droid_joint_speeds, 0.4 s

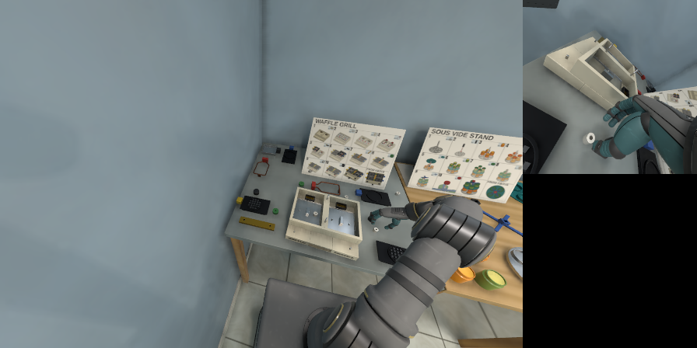R joints 35 48 -8 76 42 76 -128, 460 -216 56, 0 0 -100, 36 93 0, 34, tips 13 16 104, 20 63 106, 5 62 105. Torso joints 580. Base. Camera 19 175 694, 69 15 -71, 21 -98 0

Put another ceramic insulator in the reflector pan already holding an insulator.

[0.03, 0.16, 0.03, -0.02, 0.02, -0.11, -0.08, 0.58, 0.000, 0.000, 0.000, 0.000, 0.000, 0.000, 0.000, 0.000, 0.000, 0.000, 0.001, 0.000, -0.001]
